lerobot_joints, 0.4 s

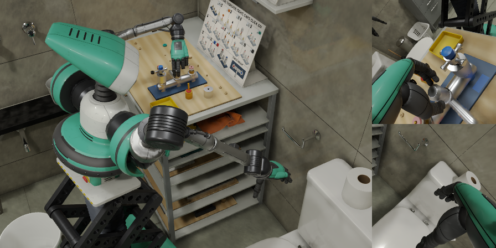R joints 24 147 -51 128 -2 13 124, 362 -468 933, 0 0 -100, 100 0 0, 96, tips 15 -12 123, 21 106 124, 4 106 125, -13 107 122, -28 104 102. L joints 98 43 -83 60 122 -104 -103, 543 252 936, 0 0 -100, 59 81 0, 38, tips 15 -20 124, 24 -74 126, 6 -73 125, -10 -40 66, -21 -39 60. Torso joints 201. Base. Camera -407 -1041 2045, 45 59 -67, 77 -63 -4
{"right_j1.pos": 23.8, "right_j2.pos": 147.0, "right_j3.pos": -50.9, "right_j4.pos": 127.8, "right_j5.pos": -2.0, "right_j6.pos": 12.5, "right_j7.pos": 123.9, "right_grip.pos": 100, "right_thumb_x.pos": 14.9, "right_thumb_y.pos": -12.0, "right_thumb_z.pos": 123.1, "right_index_x.pos": 21.1, "right_index_y.pos": 105.7, "right_index_z.pos": 124.2, "right_middle_x.pos": 3.9, "right_middle_y.pos": 106.3, "right_middle_z.pos": 125.3, "right_ring_x.pos": -12.5, "right_ring_y.pos": 106.7, "right_ring_z.pos": 121.6, "right_little_x.pos": -28.2, "right_little_y.pos": 104.4, "right_little_z.pos": 102.2, "left_j1.pos": 98.4, "left_j2.pos": 42.6, "left_j3.pos": -83.4, "left_j4.pos": 60.4, "left_j5.pos": 122.0, "left_j6.pos": -104.4, "left_j7.pos": -102.6, "left_grip.pos": 40, "left_thumb_x.pos": 14.8, "left_thumb_y.pos": -20.1, "left_thumb_z.pos": 124.4, "left_index_x.pos": 23.6, "left_index_y.pos": -73.5, "left_index_z.pos": 125.9, "left_middle_x.pos": 6.5, "left_middle_y.pos": -73.4, "left_middle_z.pos": 125.5, "left_ring_x.pos": -9.8, "left_ring_y.pos": -40.4, "left_ring_z.pos": 66.1, "left_little_x.pos": -21.2, "left_little_y.pos": -38.8, "left_little_z.pos": 59.6, "t1.pos": 201.1, "forward.pos": 0.0, "left.pos": 0.0, "turn_left.pos": 0.0}

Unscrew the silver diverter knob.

{"right_j1.pos": 23.8, "right_j2.pos": 147.0, "right_j3.pos": -50.9, "right_j4.pos": 127.8, "right_j5.pos": -2.0, "right_j6.pos": 12.5, "right_j7.pos": 123.9, "right_grip.pos": 100, "right_thumb_x.pos": 14.9, "right_thumb_y.pos": -12.0, "right_thumb_z.pos": 123.1, "right_index_x.pos": 21.1, "right_index_y.pos": 105.6, "right_index_z.pos": 124.3, "right_middle_x.pos": 3.9, "right_middle_y.pos": 106.3, "right_middle_z.pos": 125.3, "right_ring_x.pos": -12.6, "right_ring_y.pos": 106.7, "right_ring_z.pos": 121.6, "right_little_x.pos": -28.2, "right_little_y.pos": 104.3, "right_little_z.pos": 102.2, "left_j1.pos": 98.3, "left_j2.pos": 42.5, "left_j3.pos": -83.3, "left_j4.pos": 60.2, "left_j5.pos": 122.0, "left_j6.pos": -104.4, "left_j7.pos": -102.5, "left_grip.pos": 35, "left_thumb_x.pos": 14.8, "left_thumb_y.pos": -23.0, "left_thumb_z.pos": 124.4, "left_index_x.pos": 23.6, "left_index_y.pos": -68.5, "left_index_z.pos": 125.9, "left_middle_x.pos": 6.5, "left_middle_y.pos": -70.5, "left_middle_z.pos": 125.5, "left_ring_x.pos": -9.9, "left_ring_y.pos": -40.5, "left_ring_z.pos": 66.2, "left_little_x.pos": -20.9, "left_little_y.pos": -38.9, "left_little_z.pos": 59.6, "t1.pos": 201.1, "forward.pos": 0.0, "left.pos": -0.2, "turn_left.pos": 0.0}
